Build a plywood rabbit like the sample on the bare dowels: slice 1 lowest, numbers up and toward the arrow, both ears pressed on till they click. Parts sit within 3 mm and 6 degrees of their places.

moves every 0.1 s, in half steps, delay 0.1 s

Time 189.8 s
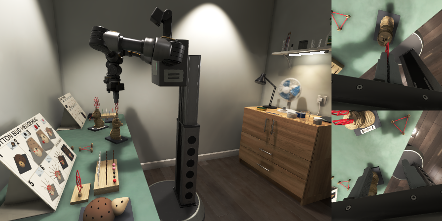C512 R393542600500600500562500578059e402450655 L417552539500600500561500579002e417459484

L493514512500498500500
L496514507
L500516503e499506504
L500520500e499508504
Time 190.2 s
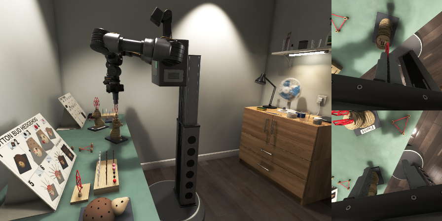C512 R393542600500600500562500578059e402450655 L415554542500600499561500579002e416461486

L500524500
L500526500
hold
L498512499
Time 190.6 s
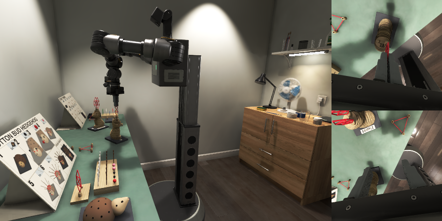C512 R393542600500600500562500578059e402450655 L415558542500600499561500579002e416463487

hold
hold
L498504499
L498496499
L500494500
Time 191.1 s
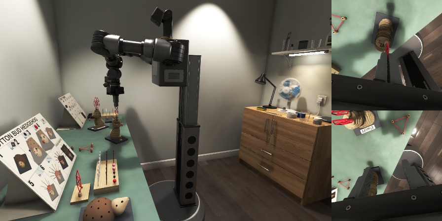C512 R393542600500600500562500578059e402450655 L415558542500600499561500579002e416463487

L500494500
hold
hold
L500494500500500500522
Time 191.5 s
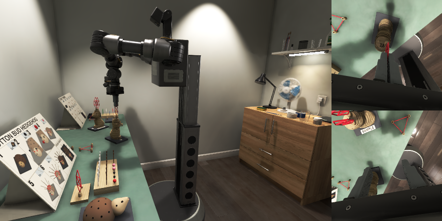C512 R393542600500600500562500578059e402450655 L415558542500600500561500579002e416463487

hold
hold
hold
hold
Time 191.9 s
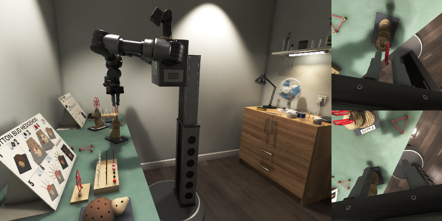C512 R393542600500600500562500578059e402450655 L415557542500600500561500579024e416463487

hold
L506490492
L514472480
L520456457e509450458
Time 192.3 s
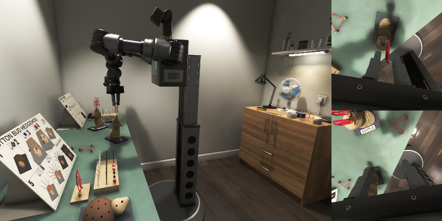C512 R393542600500600500562500578059e402450655 L416556541500600499561500579024e416462486

L525448430e517430433
L526456404e522440411
L522470390
L514488384
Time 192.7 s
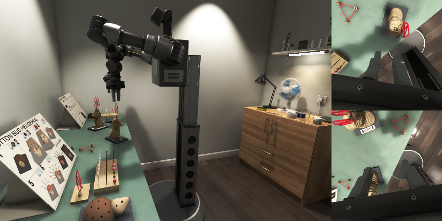C512 R393542600500600500562500578059e402450655 L421546525500600500561501579024e419451473

L511498381
L508506384
L507512383500498500500
L507518383e555512392
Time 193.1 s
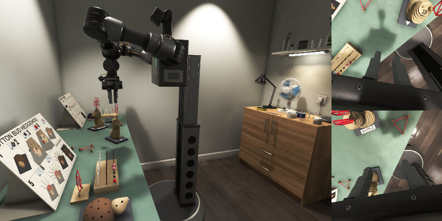C512 R393542600500600500562500578059e402450655 L422546500500600500561500579024e427450449

L504520386e560512401
L503522385e565518403
L502526386
L500528388
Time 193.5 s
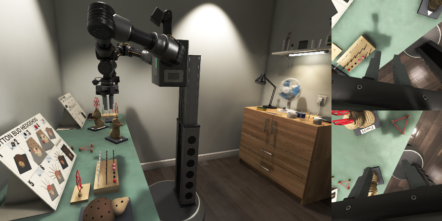C512 R393542600500600500562500578059e403450655 L423550476500600501560500580024e439453427

L500530388
L499530389
L499532387
L499534387
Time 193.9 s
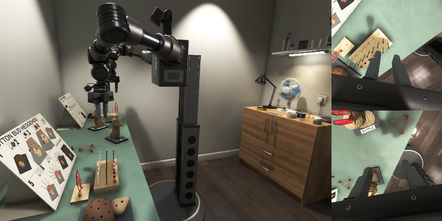C512 R393542600500600500562500578059e402450655 L423557452500600500560500580024e454459411

L497536388
L498538391
L496538392
L495540391
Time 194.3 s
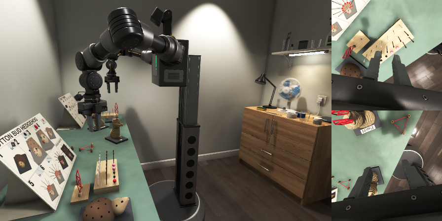C512 R393542600500600500562500578059e402450655 L423565429500600500560499580024e467466402

L495540394
L496544390
L495544394
L495542404e501538498
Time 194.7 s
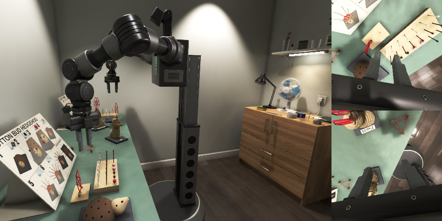C512 R393542600500600500562500578059e402450655 L422574405500600500560499580024e473471399

L495538428
L497528453499498502500
L497512482
hold
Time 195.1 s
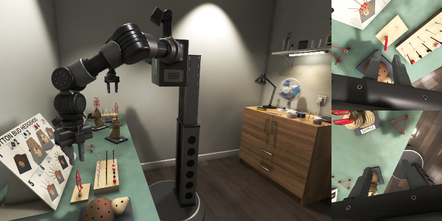C512 R393542599500600500562500578059e402450655 L421581392500600500560500580024e472477399

hold
hold
L499516502
L499536502
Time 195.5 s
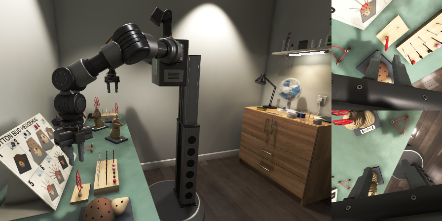C512 R393542600500600500562500578059e402450655 L421581392500600500560500580024e472478399

L499552502
L499554502500498500500
L499544502
L500528500500500500500
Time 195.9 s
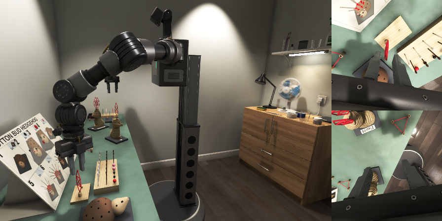C512 R393542600500600500562500578059e402450655 L421592392500600500559500581024e469483401

L500512500
hold
hold
L500500500500500500476
hold
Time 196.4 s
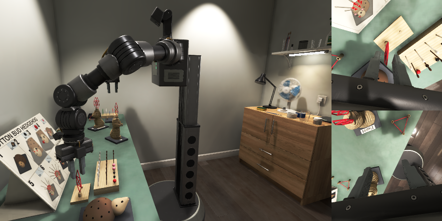C512 R393542600500600500562500578059e402450655 L421594392500600500559500581024e468486402

hold
hold
L500498500
L500494500
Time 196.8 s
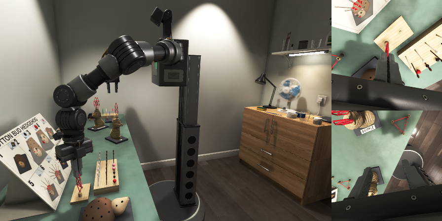C512 R393542600500600500562500578059e402450655 L421594392500600500559500581002e468486402

L500488500
L500478500
L500466503
L500454516
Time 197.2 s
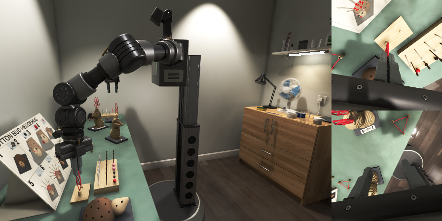C512 R393542600500600500562500578059e402450655 L421592392500600500559500581002e469484402

L500446534
L498444564
L495444590
L493450604e487470503
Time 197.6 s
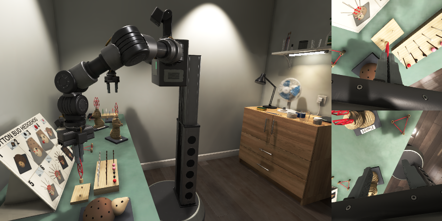C512 R393542600500600500562500578059e402450655 L421581399500600500559500581002e472478399

L494456610
L494462613
L494466613
L494470613
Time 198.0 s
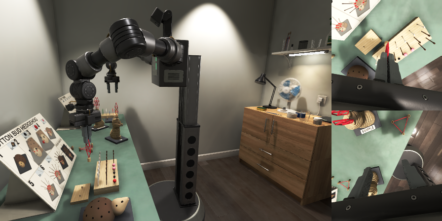C512 R393542600500600500562500578059e403450655 L419572422500600500559500581002e468473401

L494472613
L494472613e438480539
L494474615500502500500
L494476615
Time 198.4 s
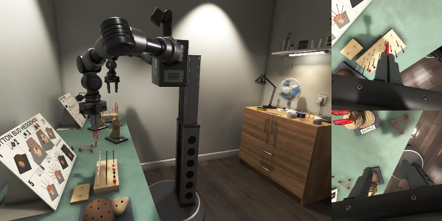C512 R393542600500600500562500578059e402450655 L418565446500600500559500581002e457470408

L494476615
L494476613e429484569
L494478613e426466584
L495478618e427464593
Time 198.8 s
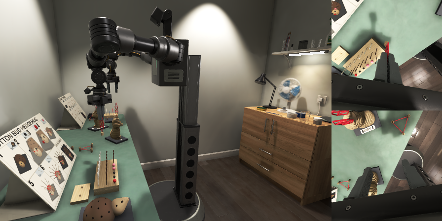C512 R393542600500600500562500578059e402450655 L417560470500600500560501580002e442467421

L494480615e436476595
L493482617e442486597
L493482614501502498500
L494480615
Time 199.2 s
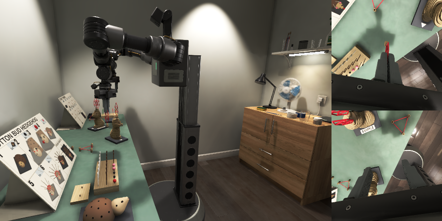C512 R393542600500600500562500578059e402450655 L416556494500600499560501580002e428461441

L496482617e463474610
L493484614e472464615
L491486613e478476613
L493492599
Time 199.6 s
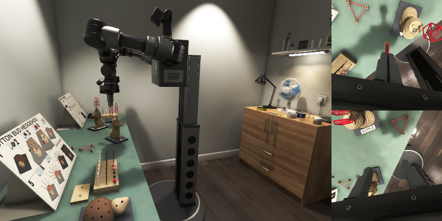C512 R393542600500600500562500578059e402450655 L414552518500600500560500580002e420457464

L495496574
L496500539
hold
L501500498
